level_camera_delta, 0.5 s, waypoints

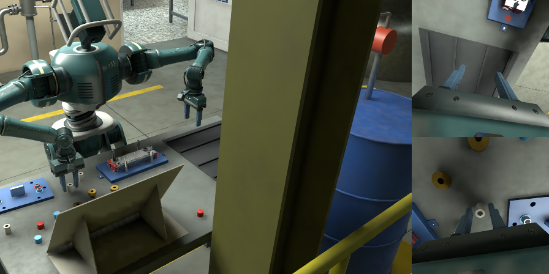R -451 1019 1341, 1 100 -1, -77 0 -63, 36. L -5 874 1652, 0 100 0, -63 -1 77, 68. Base. Camera 1041, 3 50 87, 100 -6 0

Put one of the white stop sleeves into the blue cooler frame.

R500500500500500500479 L500500500 B500500500
